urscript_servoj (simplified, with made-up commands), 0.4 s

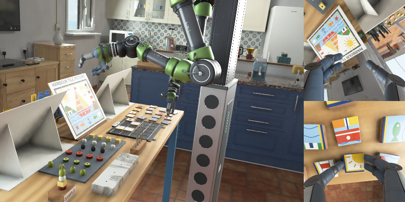R joints 53 -6 79 19 -107 29, 261 -402 16, 0 -1 -100, 13 -99 1, 45, tips 0 -33 145, 12 29 146, -12 29 146. L joints -3 -35 141 -51 -45 -89, 432 263 366, 75 -3 -66, 39 82 42, 53, tips 0 36 145, 12 -35 147, -12 -34 146. Torso joints 813. Base. Camera -377 1320 588, 40 -88 -26, -90 -43 9
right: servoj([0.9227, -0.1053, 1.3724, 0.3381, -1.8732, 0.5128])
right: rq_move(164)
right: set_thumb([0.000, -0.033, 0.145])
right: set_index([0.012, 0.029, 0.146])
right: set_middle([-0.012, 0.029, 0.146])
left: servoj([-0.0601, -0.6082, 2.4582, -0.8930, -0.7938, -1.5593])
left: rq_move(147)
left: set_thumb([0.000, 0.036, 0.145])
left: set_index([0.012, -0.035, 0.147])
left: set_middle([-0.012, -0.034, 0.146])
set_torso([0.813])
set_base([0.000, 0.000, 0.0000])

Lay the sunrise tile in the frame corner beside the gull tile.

right: servoj([0.8788, -0.1630, 1.5131, 0.3153, -1.9314, 0.4876])
right: rq_move(194)
right: set_thumb([0.000, -0.029, 0.144])
right: set_index([0.012, 0.026, 0.146])
right: set_middle([-0.012, 0.027, 0.146])
left: servoj([-0.0578, -0.6089, 2.4586, -0.8911, -0.7918, -1.5607])
left: rq_move(146)
left: set_index([0.012, -0.036, 0.146])
set_base([0.000, 0.000, -0.0005])
